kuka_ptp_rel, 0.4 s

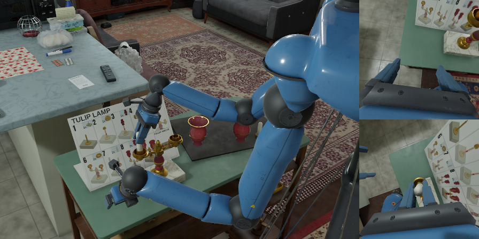R joints -27 37 76 11 -93 153, 623 120 964, 22 31 -93, 83 -56 1, 21. L joints 25 5 106 27 -88 133, 533 326 879, 51 -27 -82, -45 -89 2, 94. Torso joints 678. Base. Camera -124 999 1783, 46 -71 -54, -84 -55 0

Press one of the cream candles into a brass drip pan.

R: PTP_REL {A1 0.12, A2 -0.36, A3 -0.95, A4 0.06, A5 1.28, A6 -0.34}
R: GRIP(0.0)
L: PTP_REL {A1 -0.07, A2 -0.02, A3 0.07, A4 -0.05, A5 -0.01, A6 0.07}
